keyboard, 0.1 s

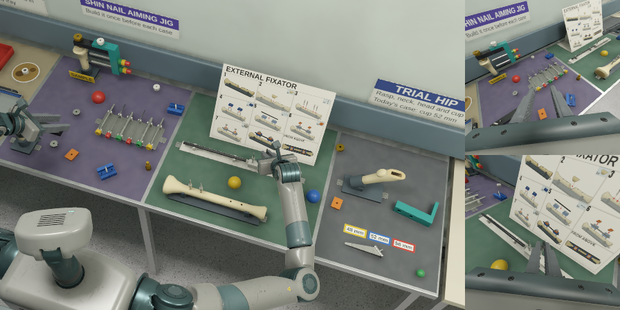R 212 1530 1029, -17 66 73, 97 0 22, 10. L -494 1401 1042, 54 65 54, 70 0 -71, 42. Base. Camera 1635, 5 83 55, 100 -6 0

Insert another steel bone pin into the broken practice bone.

R> a2 r2 s3 x10
